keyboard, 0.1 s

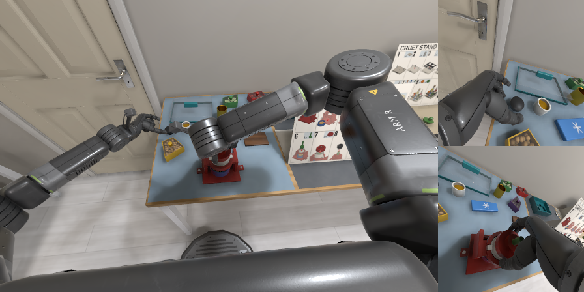R 6 464 319, 0 100 0, 40 0 92, 71, tips 14 4 124, 24 89 125, 6 90 126, -10 42 56, -22 42 51. L -261 530 506, 67 64 37, 49 0 -87, 52, tips 15 -1 124, 15 -92 126, 6 -44 74, -10 -40 66, -22 -39 60. Base. Head -5 53. Camera 599, 0 81 59, 100 0 0

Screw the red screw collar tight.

R> q9 z9 ring 0 -2 1 little 0 -1 2
